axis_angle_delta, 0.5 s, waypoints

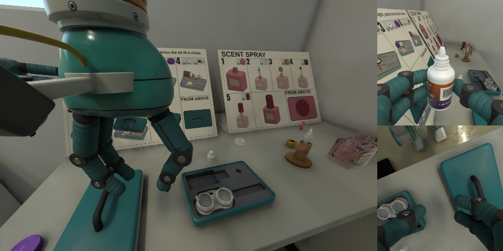R 316 6 90, -1 -1 -100, 34 94 -1, 35, tips 0 -27 145, 12 26 147, -12 25 146. L 501 131 184, 6 -98 -19, -100 -6 -1, 26, tips 0 22 145, 12 -21 146, -12 -21 146. Base. Head -14 26. Camera 194 -23 217, 87 -22 -44, -25 -97 0

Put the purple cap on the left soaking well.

right position: -0.1 7.7 -0.1; rotation: 0.01 0.00 1.00 52.7; gripper: 3.6; thumb: 0.0 0.0 0.0; index: 0.0 0.1 0.0; middle: 0.0 0.0 0.0
left position: 0.0 0.0 0.0; gripper: 1.1; thumb: 0.0 -1.2 -0.4; index: 0.0 0.9 -0.3; middle: 0.0 1.1 -0.4
head: 0.0 -0.1
